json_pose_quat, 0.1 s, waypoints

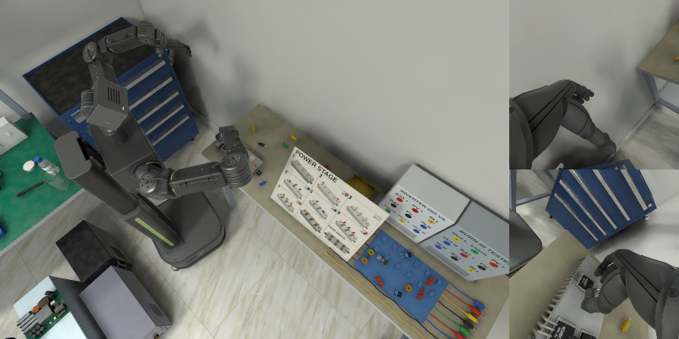R 420 -48 55, 14 -11 -98, -13 98 -13, 15, tips 14 20 91, 14 58 92, 5 36 62, -8 33 54, -18 34 48. L 448 331 312, 0 0 -100, -100 0 0, 81, tips 13 10 103, 18 -89 104, 3 -90 105, -11 -90 102, -24 -88 86. Base. Camera 179 -796 1211, 22 42 -88, 83 -56 -7
{"right": {"position": [0.420, -0.048, 0.055], "rotation": [0.066, -0.070, 0.994, -0.060], "gripper": 0.015, "thumb": [0.014, 0.020, 0.091], "index": [0.014, 0.058, 0.092], "middle": [0.005, 0.036, 0.062], "ring": [-0.008, 0.033, 0.054], "little": [-0.018, 0.034, 0.048]}, "left": {"position": [0.448, 0.331, 0.312], "rotation": [0.002, 0.707, -0.707, 0.000], "gripper": 0.081, "thumb": [0.013, 0.010, 0.103], "index": [0.018, -0.089, 0.104], "middle": [0.003, -0.090, 0.105], "ring": [-0.011, -0.090, 0.102], "little": [-0.024, -0.088, 0.086]}, "base": [0.000, 0.000, 0.000]}

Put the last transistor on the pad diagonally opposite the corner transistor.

{"right": {"position": [0.417, -0.048, 0.081], "rotation": [0.066, -0.071, 0.993, -0.061], "gripper": 0.016, "index": [0.014, 0.059, 0.092], "ring": [-0.008, 0.034, 0.055]}, "left": {"rotation": [0.001, 0.707, -0.707, 0.000]}}
